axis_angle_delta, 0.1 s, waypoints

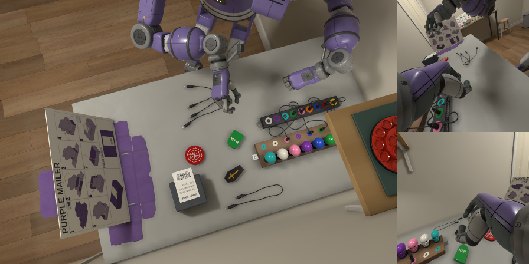R 400 212 220, 24 71 -66, 96 -6 29, 11, tips 17 29 107, 18 65 108, 6 44 74, -10 40 66. L 173 365 87, -3 -20 -98, -72 68 -11, 0, tips 35 -56 110, 21 -36 77, 6 -40 65, -10 -38 59. Base. Camera 746 213 1181, -22 -9 -97, -40 92 1

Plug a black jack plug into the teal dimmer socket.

right position: 0.0 0.1 -0.1; gripper: 1.0; thumb: 0.1 0.0 -0.1; index: 0.0 0.0 0.0; middle: 0.0 -0.1 -0.1; ring: 0.0 0.0 -0.1
left position: 0.1 0.1 0.0; rotation: 0.95 0.08 -0.29 0.5; gripper: 4.7; thumb: -1.3 6.2 1.5; index: -0.3 -6.5 4.8; middle: 0.1 -0.2 0.8; ring: 0.0 -0.1 0.5
base: 0.0 0.0 0.0
